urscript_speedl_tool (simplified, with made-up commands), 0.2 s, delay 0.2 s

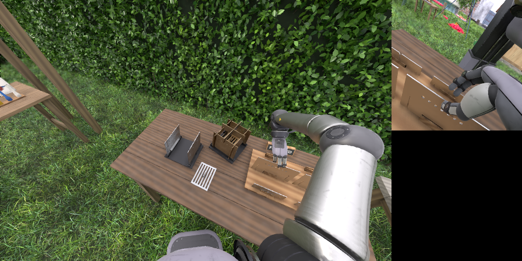R 383 533 282, 28 93 -24, -43 -10 -90, 20, tips 13 23 104, 20 56 105, 5 55 105, -9 34 55. Base. Camera 1497, 0 75 66, 100 0 0

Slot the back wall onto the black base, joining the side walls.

speedl(in_tool([-0.017, -0.006, 0.052, 0.00, 0.00, 0.00]), a=5)
rq_move(222)
set_thumb([0.000, 0.005, 0.000])
set_index([0.000, -0.006, 0.000])
set_middle([0.001, -0.010, 0.000])
set_ring([0.000, 0.000, 0.000])
set_base([0.000, 0.000, 0.00])
